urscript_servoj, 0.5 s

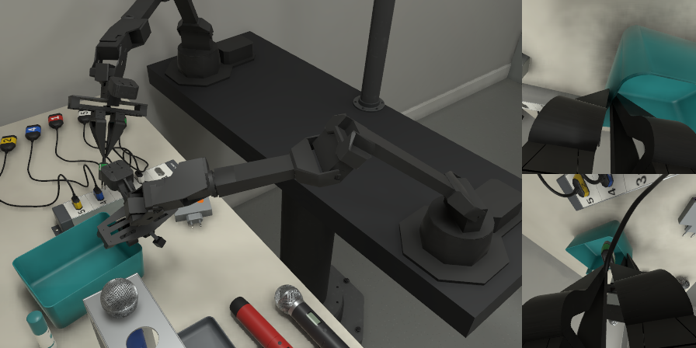R joints 40 33 62 4 46 -46, 543 -52 193, 44 44 -78, -90 21 -39, 4. L joints 30 53 46 27 61 -65, 579 76 71, 11 -53 -84, 99 9 8, 2. Camera 800 783 812, -47 -60 -64, -78 62 0
servoj([0.6964, 0.5737, 1.0903, 0.0711, 0.8068, -0.7962]) # right
rq_move(238) # right
servoj([0.5246, 0.9333, 0.7970, 0.4758, 1.0569, -1.1389]) # left
rq_move(245) # left

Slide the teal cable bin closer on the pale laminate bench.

rq_move(255) # right
servoj([0.5851, 0.7792, 1.0902, 0.5325, 0.9604, -1.2656]) # left
rq_move(255) # left
